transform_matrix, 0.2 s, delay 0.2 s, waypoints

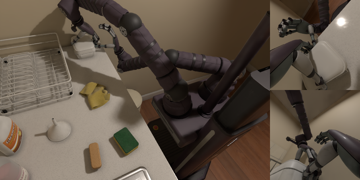R 584 411 1014, 32 89 33, 3 -35 93, 113, tips 15 -26 137, 21 102 141, 5 102 141, -12 103 136, -28 106 121. L 611 493 960, 20 22 -95, 5 97 24, 114, tips 12 32 134, 20 -103 140, 4 -101 140, -13 -99 136, -28 -102 121. Camera -298 639 1570, 56 -34 -75, -43 -90 9
right matrix: -0.947 0.025 0.320 0.584 0.291 -0.355 0.889 0.411 0.136 0.935 0.328 1.014; gripper: 0.113; thumb: 0.015 -0.026 0.137; index: 0.021 0.102 0.141; middle: 0.005 0.102 0.141; ring: -0.012 0.103 0.136; little: -0.028 0.106 0.121
left matrix: -0.978 0.051 0.204 0.611 0.097 0.970 0.223 0.493 -0.186 0.238 -0.953 0.960; gripper: 0.114; thumb: 0.012 0.032 0.134; index: 0.020 -0.103 0.140; middle: 0.004 -0.101 0.140; ring: -0.013 -0.099 0.136; little: -0.028 -0.102 0.121

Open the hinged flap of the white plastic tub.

right matrix: -0.947 -0.007 0.320 0.584 0.295 -0.407 0.864 0.415 0.124 0.913 0.388 1.033; gripper: 0.099; thumb: 0.013 0.008 0.144; ring: -0.013 0.103 0.136
left matrix: -0.980 0.057 0.189 0.611 0.100 0.969 0.226 0.490 -0.171 0.241 -0.956 0.941; gripper: 0.105; thumb: 0.015 -0.013 0.145; index: 0.021 -0.085 0.142; middle: 0.004 -0.092 0.140; ring: -0.013 -0.095 0.136
